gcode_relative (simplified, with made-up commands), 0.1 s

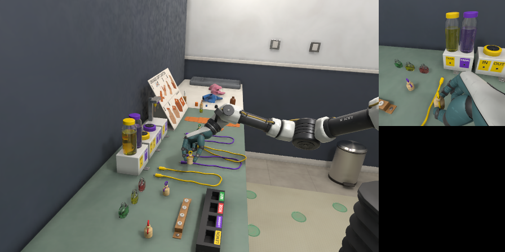R 576 -459 78, 17 62 -77, 96 -26 0, 6, tips 15 34 124, 16 65 125, 6 45 63, -10 42 56, -22 41 51. Base. Camera 688 446 573, -10 -92 -37, -99 9 5

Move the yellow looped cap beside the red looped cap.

G91 G1 X5.5 Y11.0 Z0.3 A0.0 B0.1 C-1.0 S0.0
